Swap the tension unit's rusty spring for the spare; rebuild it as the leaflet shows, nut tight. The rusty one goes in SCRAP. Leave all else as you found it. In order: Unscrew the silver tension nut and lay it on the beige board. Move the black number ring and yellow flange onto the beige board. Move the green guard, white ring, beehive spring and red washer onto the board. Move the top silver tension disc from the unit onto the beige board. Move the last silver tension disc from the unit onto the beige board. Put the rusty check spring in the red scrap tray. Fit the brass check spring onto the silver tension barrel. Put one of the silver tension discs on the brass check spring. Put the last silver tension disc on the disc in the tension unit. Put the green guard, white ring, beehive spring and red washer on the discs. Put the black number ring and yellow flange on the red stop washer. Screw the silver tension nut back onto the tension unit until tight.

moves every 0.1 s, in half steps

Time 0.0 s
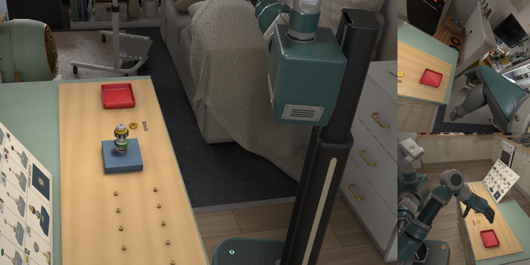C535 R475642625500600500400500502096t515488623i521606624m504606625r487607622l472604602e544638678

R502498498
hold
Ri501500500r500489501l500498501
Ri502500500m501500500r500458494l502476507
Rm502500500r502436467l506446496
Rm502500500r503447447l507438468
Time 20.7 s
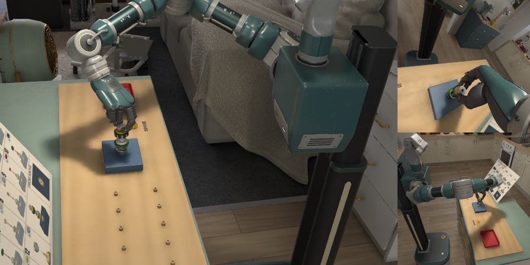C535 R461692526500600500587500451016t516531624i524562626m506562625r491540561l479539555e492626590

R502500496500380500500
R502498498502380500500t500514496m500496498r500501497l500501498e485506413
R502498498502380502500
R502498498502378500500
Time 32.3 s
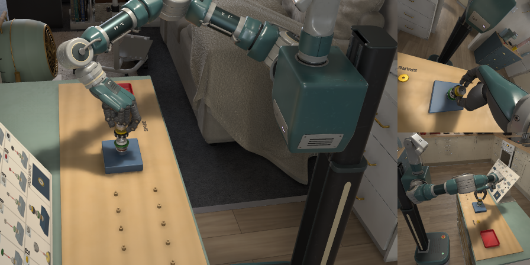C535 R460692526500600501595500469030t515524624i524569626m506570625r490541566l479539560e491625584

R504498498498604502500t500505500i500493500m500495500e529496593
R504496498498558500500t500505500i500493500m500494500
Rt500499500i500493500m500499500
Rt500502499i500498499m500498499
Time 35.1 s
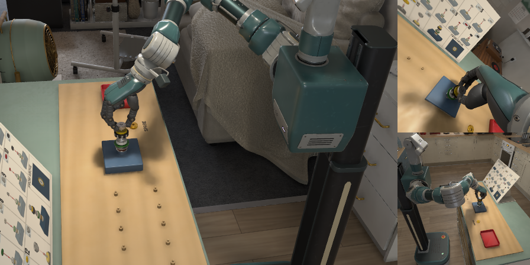C535 R461692526501600501408501461016t514531624i524563625m506562625r490542556l478541551e505622613

R502498498498420500500
R502498498498426500500t501512497m501496498
R502498500498444500500t501505499i499496499m500498499
R502498498498470500500t501500500i500501500m499500500
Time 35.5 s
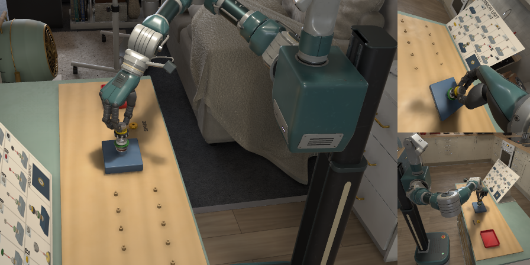C535 R461692526500600501440500420017t514530624i524563625m506562625r490542556l478541551e507629619

R502498498498488500500t500499500m499501500
Rt500499500i500502500m500502500
Rt500498500i500502500m500503500
Rt500496500i500504500m500504500
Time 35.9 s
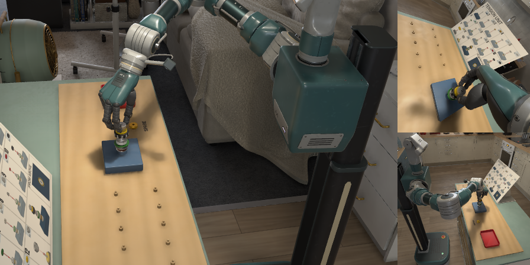C535 R461692526500600500445500417021t514528624i524565626m505564625r490542556l478541551e507630620

Rt500494500i500506500m500506500r500500503l500500503
Rt500496500m501505500r500499504l500499503
Rt501498500r500500505l501498506
Rr500500504l500499503
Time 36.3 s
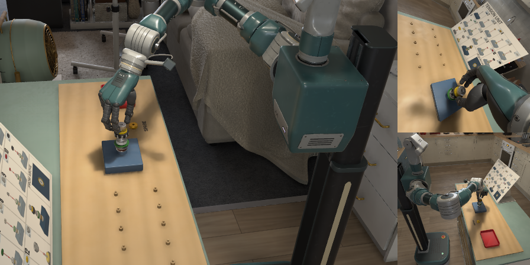C535 R461692526500600500444500417032t514523624i524571626m506570625r490542560l478540554e507630620

R502500498502522500500r500500504l500500503
R504500498502552500500r500500502l500500502
R504498496502570500500r500500502e491492486
R504498496502580500500
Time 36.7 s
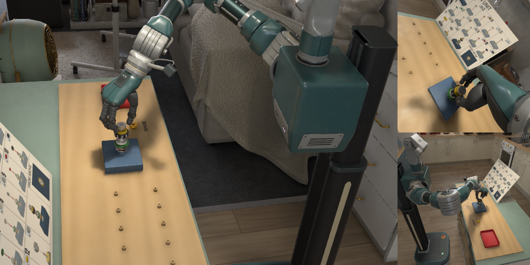C535 R461692526500600501422501438032t515523624i524571626m506570625r490542564l478540558e506627618

R502500498500592500500r500499501l500500501
R502498496500602502500r500499501
R502498496502612502500
R500500496502618500500r500499501l501500501
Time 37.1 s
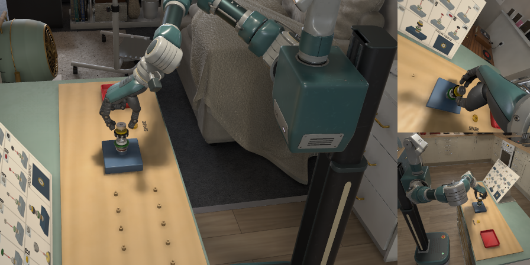C535 R461692526500600499400500506032t515523624i524571626m506570625r490541565l478540559e500622604

R500500498502622500500e464482387
R502500498504622500500l501499501
R504500498504622498500e480490395
R504500498502622498500e490484402
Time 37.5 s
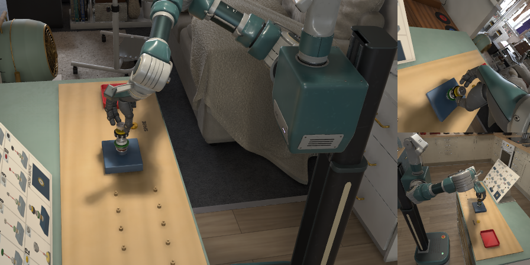C535 R461692526500600500442500581032t515523624i524571626m506570625r490540566l479539560e493619581

R504498498502622500500e493494418
R502498498502622500500
R502500498500622500500
R502500498500622500500e485534479
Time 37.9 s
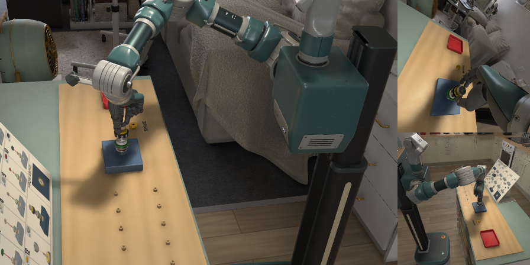C535 R461692525500600500528500596032t515523624i524571626m506570625r490540566l479539560e491622569

R502500500500620500500
R502500500500620500500
R502500500500622500500e495520534
R502500500500622500500
